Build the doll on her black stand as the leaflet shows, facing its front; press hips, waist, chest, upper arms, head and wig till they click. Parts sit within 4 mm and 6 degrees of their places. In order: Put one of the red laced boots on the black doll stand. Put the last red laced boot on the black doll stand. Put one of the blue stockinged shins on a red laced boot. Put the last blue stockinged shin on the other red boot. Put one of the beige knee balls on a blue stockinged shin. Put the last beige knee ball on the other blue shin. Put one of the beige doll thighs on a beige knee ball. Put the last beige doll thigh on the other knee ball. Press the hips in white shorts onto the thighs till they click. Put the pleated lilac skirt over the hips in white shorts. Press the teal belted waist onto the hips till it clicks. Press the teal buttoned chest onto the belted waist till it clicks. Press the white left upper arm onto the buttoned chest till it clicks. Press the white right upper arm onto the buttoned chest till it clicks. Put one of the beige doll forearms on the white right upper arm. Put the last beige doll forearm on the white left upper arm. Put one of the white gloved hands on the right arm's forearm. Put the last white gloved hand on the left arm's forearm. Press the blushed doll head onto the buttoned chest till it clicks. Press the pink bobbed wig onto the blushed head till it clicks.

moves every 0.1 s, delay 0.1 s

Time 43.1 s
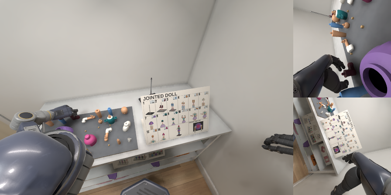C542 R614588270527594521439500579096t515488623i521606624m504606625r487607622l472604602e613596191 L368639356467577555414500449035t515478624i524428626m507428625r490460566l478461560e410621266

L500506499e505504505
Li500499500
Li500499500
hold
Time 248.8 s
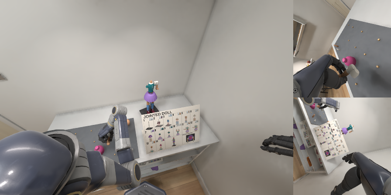C542 R614590270527594521439500579096t515488623i521606624m504606625r487607622l472604602e611598191 L438660321509594467598497518011t515467624i523440625m507441625r489457556l478458551e480633270

R499515500e503516501 L499516499e501519502
R499510500e504511501 L499511500e502516503
R498504499 L499505500
hold
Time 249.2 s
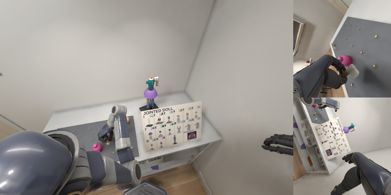C542 R614588270527594521439500579096t515488623i521606624m504606625r487607622l472604602e613596191 L438658321509594467598497518011t515467624i523440625m507441625r489457556l478458551e481631271

Lt501490497i500504499
hold
hold
L500497501504499500500e505499498
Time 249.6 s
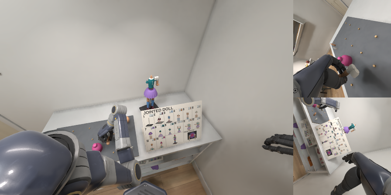C542 R614588270527594521439500579096t515488623i521606624m504606625r487607622l472604602e612596191 L438658321509594467598497518011t515467624i524440625m507441624r489457556l478458551e481631271

L502493502509498501500e510498494
L507488505513498503500e514496493
L511483510515498504500e518493494
L515478515516497504500e525488498
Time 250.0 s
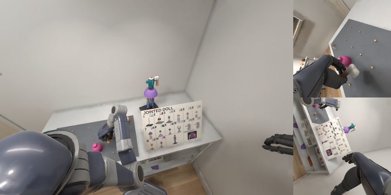C542 R614588270527594521439500579096t515488623i521606624m504606625r487607622l472604602e613596191 L440654324507598481598497520011t515467624i524440625m507441624r489457556l478458551e487629268

L518475519516497505500e531483500
R499500500 L520474521516497505500e536478500
L521473522517497505500e532479499
L523472523517497505500e520485498
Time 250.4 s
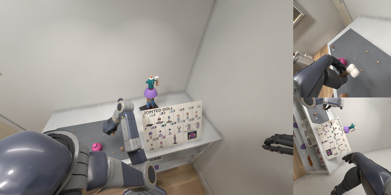C542 R614588270527594521439500579096t515488623i521606624m504606625r487607622l472604602e612596191 L449643333500600507597498524011t515467624i524440625m507441624r489457556l478458551e501621268

L523471525517497506500e512490499
L524472526517497506500
L525473527517497506500t500488497i499505498m499507497
L526472528517498506500t500490497
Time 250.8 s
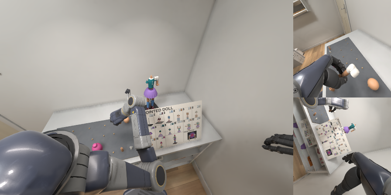C542 R614588270527594521439500579096t515488623i521606624m504606625r487607622l472604602e612596191 L460630346491594532596500528011t515467624i524440625m507441624r489457556l478458551e505617268

L526473528517498506500
L527474528517497506500t500489497
L527474528516497506500t500489497i499504499m499506498
L527475529516497506500e508489511
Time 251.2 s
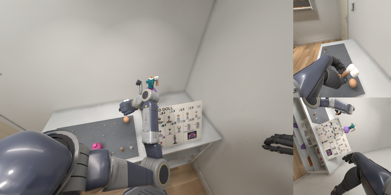C542 R614588270527594521439500579096t515488623i521606624m504606625r487607622l472604602e612596191 L472617359480582554595501533011t515467625i524440625m506441624r489457556l478458551e508613272

L528477529517498506500e507489512
L529480529517498507500t500490497e505490514
L528482529516497507500e504489518
L528485529516497507500t500488497i500506499m500506497e502488520
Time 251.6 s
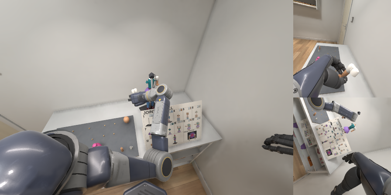C542 R614588270527594521439500579096t515488623i521606624m504606625r487607622l472604602e612596191 L485607373470563571593503537011t515467625i524439625m505441625r489457556l478458551e511607279

L528488528516498507500t500489497i500505499e501488521
L525493524514499506500t500488496i499506498e500488520
L521498519512499505500t500486496i499506498m500508497e499489519
L516502514510499504500t500485495m500508496e499491516
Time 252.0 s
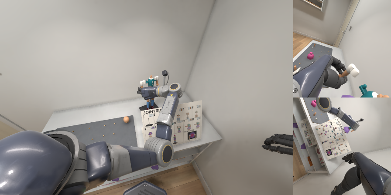C542 R614588270527594521439500579096t515488623i521606624m504606625r487607622l472604602e612596190 L497602385462543582591503541011t515467625i524440626m506441625r489457556l478458551e511602288

L511504509507499503500t500490497i499504499m500506497
L505502504
hold
hold
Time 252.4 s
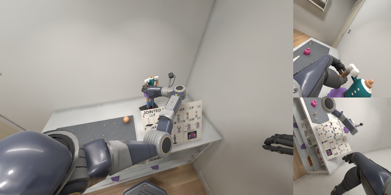C542 R614588270527594521439500579096t515488623i521606624m504606625r487607622l472604602e612596190 L501602389459534584590503543011t515467625i524440626m506441625r489457556l478458551e511600291

hold
L499500500
hold
hold
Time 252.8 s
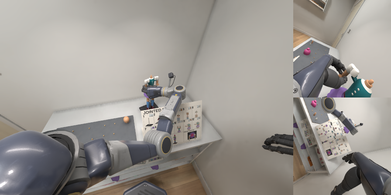C542 R614588270527594521439500579096t515488623i521606624m504606625r487607622l472604602e612596191 L501603389459534585590503543011t515467625i524440626m506441625r489457556l478458551e511600291

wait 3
L498499499
hold
hold
L494499506501500501500
L491499512501500502500
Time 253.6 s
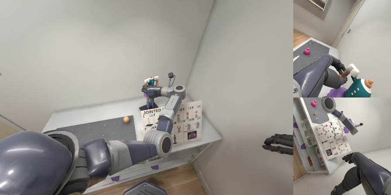C542 R614588270527594521439500579096t515488623i521606624m504606625r487607622l472604602e612596191 L501602389459534585590503542011t515467625i524440626m506441625r489457556l478458551e511600292

L491500513500500501500
L492500510
hold
L498499500
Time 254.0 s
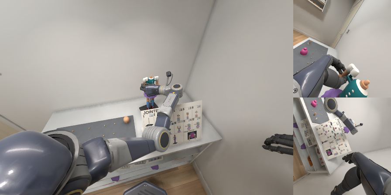C542 R614588270527594521439500579096t515488623i521606624m504606625r487607622l472604602e612596190 L498602394458533585590504543011t515467625i524440626m506441625r489457556l478458551e509598295

L499501499
L499503499
L499505499
L498506500
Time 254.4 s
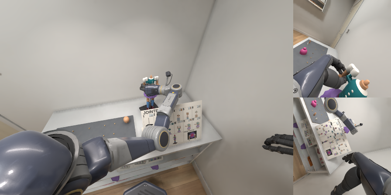C542 R614588270527594521439500579096t515488623i521606624m504606625r487607622l472604602e612596191 L498603394459533585590504543011t515467625i524439626m506441624r489457556l478458551e509599296

L498508500t498489497i500506498
L497509499t496488496i499507498
L497507499t495486495i499508497
Lt494486495i498509497
